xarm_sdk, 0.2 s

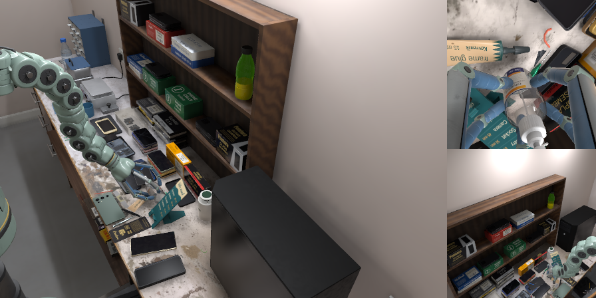R 611 6 64, 58 -33 -75, 65 -37 67, 49, tips 0 -29 190, 29 -9 191, 19 27 190, -18 25 190, -26 -8 191. Camera 245 -970 1059, 46 65 -61, 83 -56 4
arm.set_servo_cartesian([610.9, 5.7, 64.4, 138.3, -0.2, 60.1])
arm.set_gripper_position(230)
arm.move_thumb(0.0, -29.2, 189.8)
arm.move_index(28.5, -9.3, 191.3)
arm.move_middle(19.4, 26.7, 189.7)
arm.move_ring(-17.9, 24.6, 190.0)
arm.move_little(-25.6, -8.3, 191.0)

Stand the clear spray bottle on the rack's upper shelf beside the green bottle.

arm.set_servo_cartesian([612.1, 5.7, 90.8, 140.1, -0.1, 60.4])
arm.set_gripper_position(157)
arm.move_thumb(0.0, -24.7, 189.2)
arm.move_index(10.8, -3.5, 185.7)
arm.move_middle(13.7, 18.9, 188.0)
arm.move_ring(-10.8, 14.0, 186.6)
arm.move_little(-9.2, -3.5, 185.3)
